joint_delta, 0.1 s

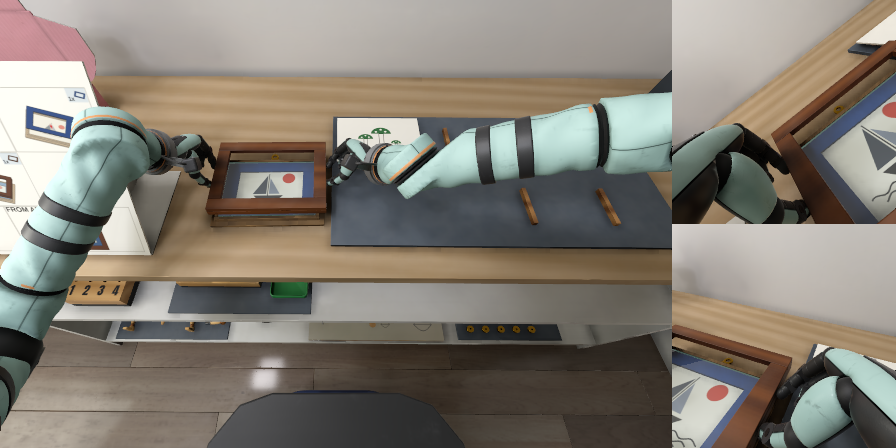R joints 97 47 -101 102 30 -36 148, 575 12 803, 0 63 -77, 100 0 0, 16, tips 11 19 104, 12 60 105, 5 36 61. L joints 37 41 -11 110 66 -98 68, 568 237 808, 1 -18 -98, -100 -2 0, 18, tips 11 -19 104, 12 -61 105, 5 -37 61. Torso joints 160. Base. Head 0 46. Camera 194 2 1256, 51 0 -86, 0 -100 0

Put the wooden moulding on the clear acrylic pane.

R489493507495492498503499t502500500i500500500m500500500 L498499497498496504496499t502500500i501500500m500500500 B500500500
